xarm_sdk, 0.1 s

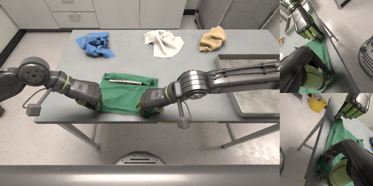R 306 -38 835, 1 0 -100, 18 98 1, 28, tips 15 25 124, 24 68 126, 6 68 125, -10 40 66, -22 39 60. L 313 165 863, 0 -3 -100, 0 100 -3, 0, tips 15 -38 124, 17 -50 125, 6 -45 62, -10 -43 56, -22 -42 51. Base. Head 0 58. Camera 90 1 1328, 53 0 -85, 0 -100 0
right.set_servo_cartesian([306.4, -38.4, 835.0, 179.6, 0.6, 169.8])
right.set_gripper_position(248)
right.move_thumb(14.7, 25.2, 124.4)
right.move_index(23.7, 68.1, 125.5)
right.move_middle(6.3, 68.4, 125.2)
right.move_ring(-9.8, 40.2, 65.8)
right.move_little(-21.7, 39.1, 60.0)
left.set_servo_cartesian([313.1, 165.1, 863.5, -178.2, 0.0, -179.9])
left.set_gripper_position(0)
left.move_thumb(14.9, -37.5, 124.5)
left.move_index(16.9, -50.4, 125.3)
left.move_middle(6.3, -44.9, 62.4)
left.move_ring(-10.1, -43.3, 55.9)
left.move_little(-21.8, -41.9, 50.9)
base.move(0.0, 0.0, 0.0)
head.move(-0.1, 58.0)

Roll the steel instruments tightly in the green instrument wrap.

right.set_servo_cartesian([306.3, -37.9, 834.2, 179.7, 0.6, 169.8])
right.set_gripper_position(192)
right.move_thumb(14.7, 31.2, 124.4)
right.move_index(23.7, 63.1, 125.5)
right.move_middle(6.3, 63.4, 125.2)
right.move_ring(-9.8, 40.2, 65.9)
right.move_little(-21.5, 39.1, 60.1)
left.set_servo_cartesian([313.0, 163.7, 863.4, -178.2, 0.0, -179.9])
left.move_thumb(18.8, -67.1, 110.6)
left.move_index(22.7, -21.3, 109.4)
left.move_middle(6.3, -45.0, 62.2)
left.move_ring(-10.0, -43.7, 55.4)
left.move_little(-21.4, -41.9, 50.9)
